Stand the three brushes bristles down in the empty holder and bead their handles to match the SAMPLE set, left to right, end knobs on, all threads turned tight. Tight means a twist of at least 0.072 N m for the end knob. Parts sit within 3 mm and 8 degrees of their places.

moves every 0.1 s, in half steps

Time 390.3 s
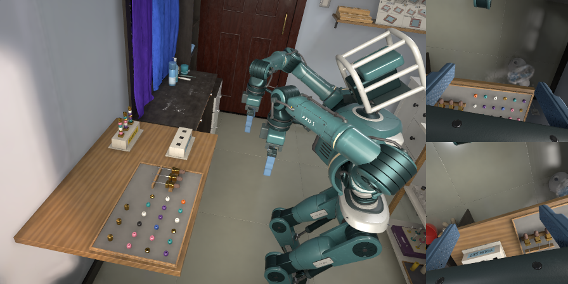C535 R549646500500600499475499403110e589601564 L555637433499600500476500403110e597588370

hold
R510500516
R527500539
R544500563
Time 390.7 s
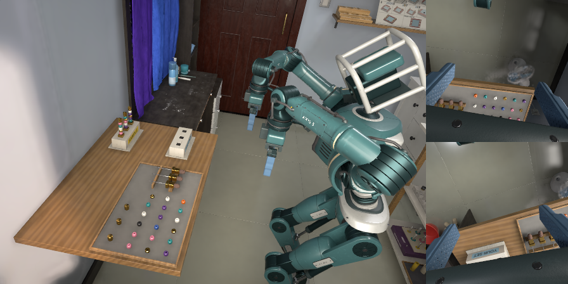C535 R553646506500600499475499403110e591601568 L555637433499600500476500403110e597588370

R556500579
R562500588
R564498590e570508582
R564498588
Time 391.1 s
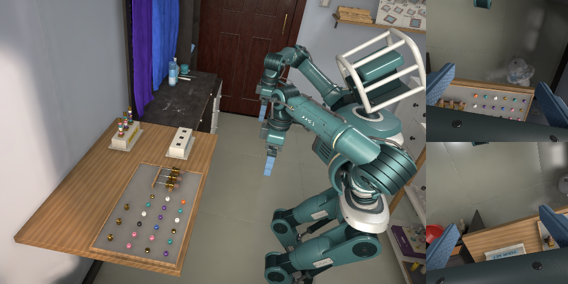C535 R567646525499600499475499403110e604604586 L555637433499600500476500403110e597588370

R564500588
R564500590
R564500590
R566498590e595530553
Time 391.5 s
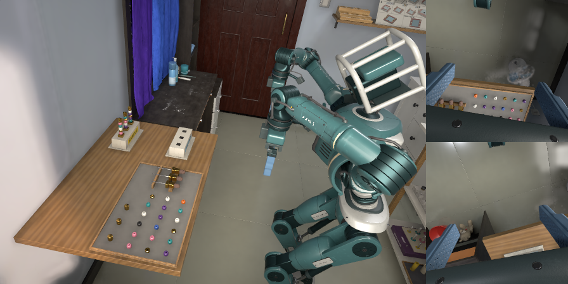C535 R580646544499600499475499403110e621610601 L555637433499600500476500403110e597588370

R564498590e597532545
R558500582500500498500e591538538
R552500571
R539500555
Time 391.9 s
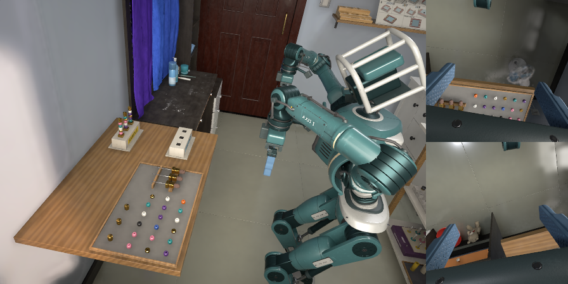C535 R592646561499600498475498403110e641618610 L555637433499600500476500403110e597588370

R527498539
R515500524
R506500508
hold
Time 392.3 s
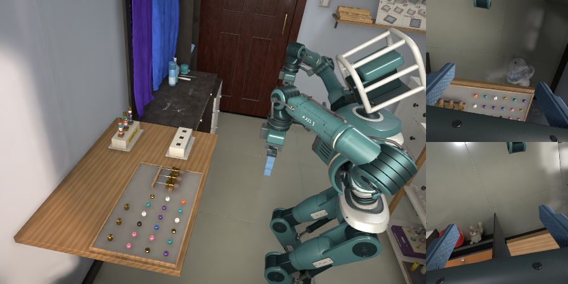C535 R595646565500600499475499403110e647621611 L555637433499600500476500403110e597588370

hold
hold
B503499499
B512497498
R498500502 B524493495
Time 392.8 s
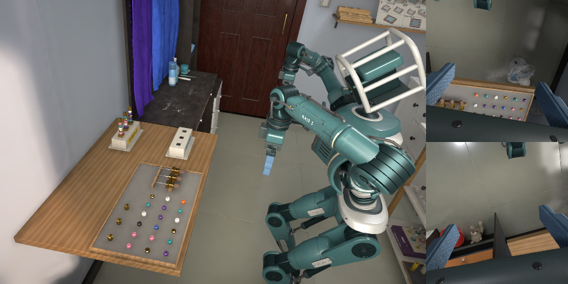C535 R594646566500600499475499403110e645621612 L554637434499600500475500403110e595588371

B536489493
B545487490
B553485489
B558483488
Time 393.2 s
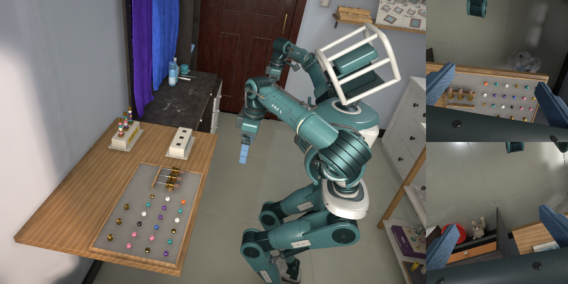C535 R580646577500600499472499404110e633621622 L536637447499600500473500404110e575588382

B561482487
B561482487
B559482488
B555484489
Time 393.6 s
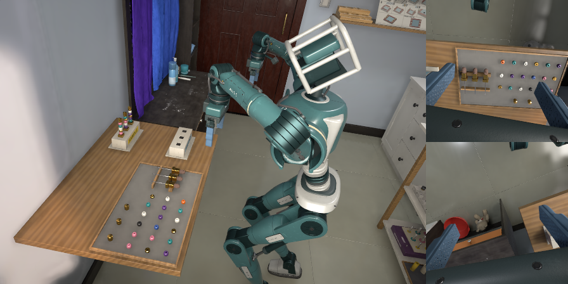C535 R559646595500600499469499405110e614621637 L511637466499600500469500405110e548588400

B549486490
B540488491
B529491494
B517495496
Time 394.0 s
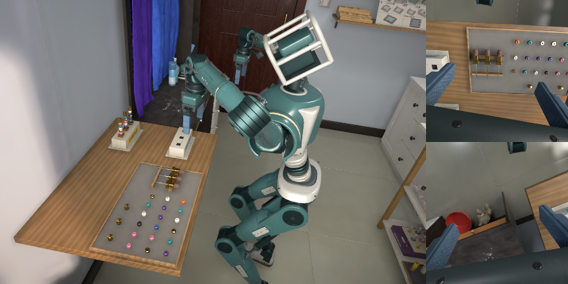C535 R546646607500600499466499406110e602621648 L494638479499600500467500406110e530588412

B506498498
hold
hold
hold
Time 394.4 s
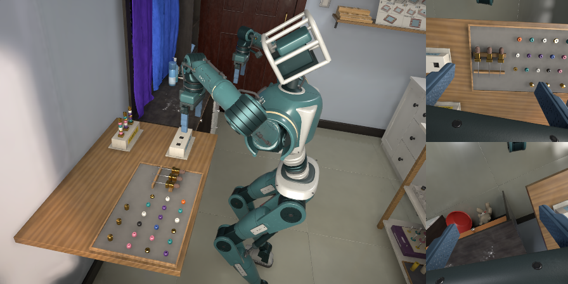C535 R546646608500600499466499406110e602621649 L493637480499600500466500406110e528588413

hold
hold
hold
hold
L498500496500498500500
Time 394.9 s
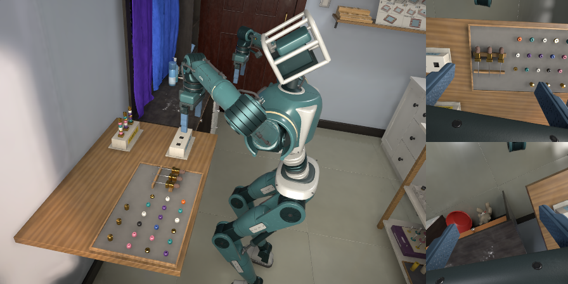C535 R546646608500600499466499406110e602621649 L493637480499600500466500406110e528588414

L497498492502496500500
L496498486504494498500
L494498481506490497500e514508484
L491498475508488497500e518510480
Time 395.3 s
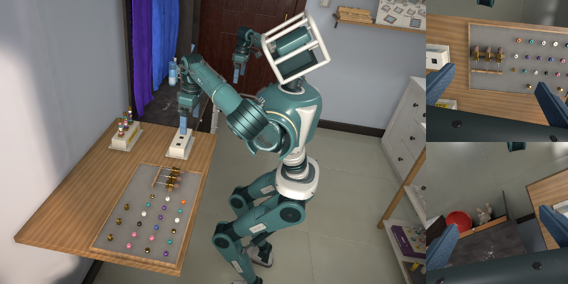C535 R546646608500600499466499406110e602621649 L492637477500600504472504404110e530590411

L492496471510486497500e517518476
L490498467509484495500e519522473
L490502465511482495500e519526471
L491504463515482492500e520532469
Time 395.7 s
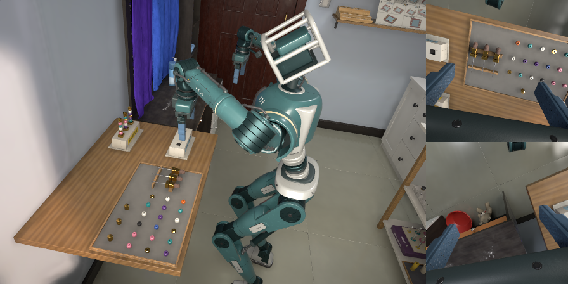C535 R546646608500600499466499406110e602621649 L490637469503599513485513402110e534594405

L491506461517482490500e520538467
L491510461517480490500e516544468
L493514463519482488500e514548468
L494520467520484485500e512554470
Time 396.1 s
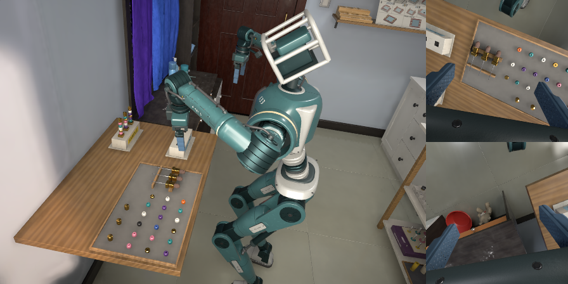C535 R546646608500600499466499406110e602621649 L488639461509595528500528404110e537604398

L495526472522486485500e507558475
L495530478524488483500e503562477
L494532487524490481500e494564483
L493536495522494479500e486566488
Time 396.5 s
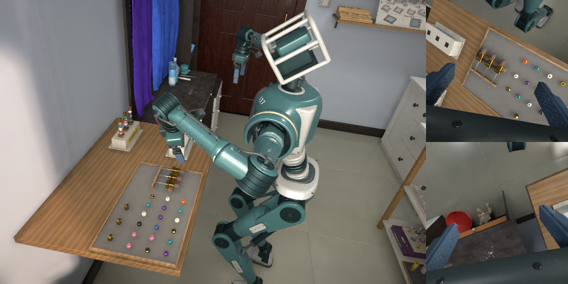C535 R546646608500600499466499406110e602621649 L487646457518587546513545411110e538618393

L495538505522498479500e477566495
L496538515522502479500e472566500
L495538527519506477500e465562506
L496536535517510478500e456560516
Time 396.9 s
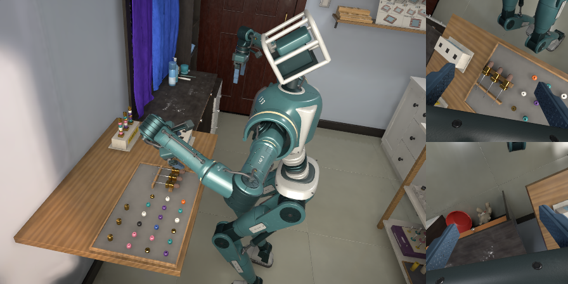C535 R546646608500600499466499406110e602621649 L486654461533574558519555419110e532632393

Re500500498 L497536543515512478500e452552522
L498530551512516480500e447544527
L497526559508520481500e436530536
L500524561502522482500e439522540
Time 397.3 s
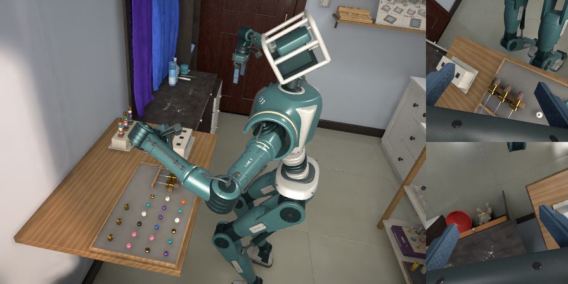C535 R546646608500600499466499406110e602620649 L485661472551563558518559421110e520642399

L501518558498522486500e439512544
L505516556497522488500e445502543
L505512554493522491500e445492547
L504508550487522492500e446482551
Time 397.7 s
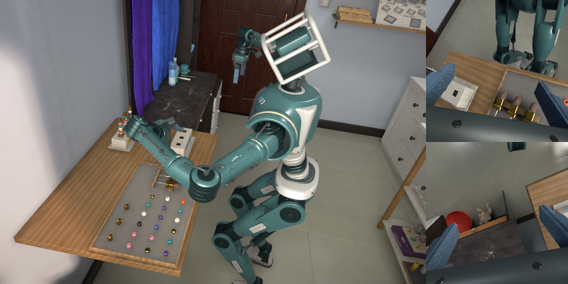C535 R546646608500600499466499406110e602621649 L486664484566560546509554416110e507642409

L504506544483522494500e448470553
L503504538482520498500e456466550
Re502498500 L502502532480516501500e464462549
L499500524478514503500e470454546
